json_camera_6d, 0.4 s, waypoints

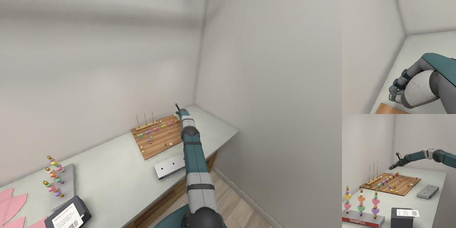R 61 -14 1175, -59 15 80, 77 -20 61, 0, tips 15 41 124, 21 51 125, 5 50 125. Base. Camera 717, 0 -82 -57
{"arm": {"position": [0.061, -0.014, 1.175], "rotation": [-0.251, -0.968, -0.004, 0.769, -0.202, 0.606], "gripper": 0.000, "thumb": [0.015, 0.041, 0.124], "index": [0.021, 0.051, 0.125], "middle": [0.005, 0.050, 0.125]}, "base": [0.000, 0.000, 0.000]}

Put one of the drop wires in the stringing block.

{"arm": {"position": [0.060, 0.014, 1.195], "rotation": [-0.249, -0.968, -0.010, 0.768, -0.204, 0.607], "gripper": 0.000, "thumb": [0.015, 0.044, 0.123], "index": [0.022, 0.049, 0.124], "middle": [0.004, 0.049, 0.125]}, "base": [0.001, 0.000, 0.000]}
